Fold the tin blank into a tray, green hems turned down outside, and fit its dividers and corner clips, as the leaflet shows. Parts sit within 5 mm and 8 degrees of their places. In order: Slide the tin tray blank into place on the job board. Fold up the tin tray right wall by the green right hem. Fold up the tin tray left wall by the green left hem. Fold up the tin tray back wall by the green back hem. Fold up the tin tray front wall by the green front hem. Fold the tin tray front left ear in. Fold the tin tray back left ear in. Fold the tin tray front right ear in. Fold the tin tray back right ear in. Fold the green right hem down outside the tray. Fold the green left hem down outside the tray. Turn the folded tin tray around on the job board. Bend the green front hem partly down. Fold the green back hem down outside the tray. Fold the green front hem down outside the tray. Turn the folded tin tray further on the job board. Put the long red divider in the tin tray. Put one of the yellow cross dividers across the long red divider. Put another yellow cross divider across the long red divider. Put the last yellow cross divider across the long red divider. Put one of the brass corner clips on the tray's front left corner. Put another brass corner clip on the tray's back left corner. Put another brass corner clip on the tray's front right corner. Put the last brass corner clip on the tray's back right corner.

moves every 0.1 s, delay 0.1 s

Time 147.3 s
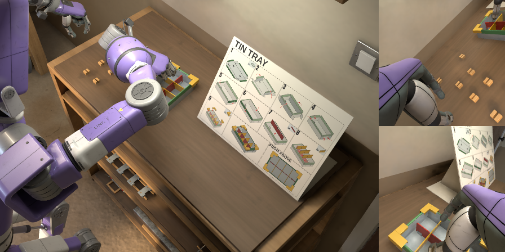C554 R477767506518593531592495462028t515517625i515577626m506543574r490540566e471718433 L403758546500600499409500458015t515474624i515432626m506457574r490460566e309727528

R500492476490485502500e511484476
R500493477490485502500
R500493477491485502500 L500499500501500500500
R500494476491485502500
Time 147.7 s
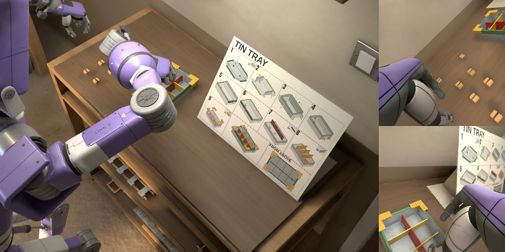C554 R477763495509597520599494485028t515517625i515577626m506543574r490540566e477710422 L403758546500600500409500458015t515474624i515432626m506457574r490460566e309727528

R500493476491485502500
R499493477491486503500
R499493477491486503500
R499493477490485502500
